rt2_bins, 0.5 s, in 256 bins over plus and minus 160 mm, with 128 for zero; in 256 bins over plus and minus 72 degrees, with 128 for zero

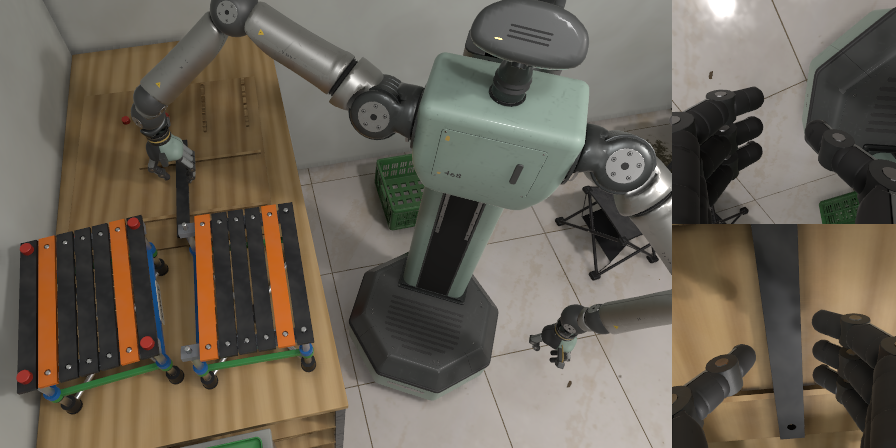R 136 -768 916, -2 3 -100, -47 88 4, 41, tips 0 -30 144, 23 28 147, 0 29 146, -23 29 147. L 154 354 534, 0 0 -100, 0 -100 0, 30, tips 0 25 145, 23 -23 146, 0 -23 146, -23 -23 146. Base. Camera 848 -80 2050, -51 -17 -84, -31 95 0

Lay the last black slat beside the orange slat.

0 129 129 115 127 128 128 182 128 131 128 128 126 128 128 126 128 128 126 128 128 128 128 128 128 128 194 128 128 128 128 128 128 128 128 128 128 128 128 128 128 128
